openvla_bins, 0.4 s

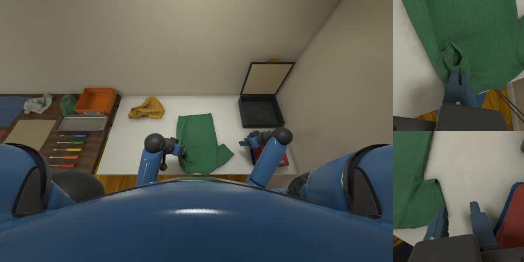R 271 62 743, -35 18 92, 83 -39 40, 33. L -86 100 688, 29 24 92, 89 28 -36, 2. Base. Head 0 63. Camera 796, 0 -46 -89

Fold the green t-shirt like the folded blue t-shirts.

128 128 128 128 128 128 91 155 129 136 138 125 154 0 128 128 128 128 128
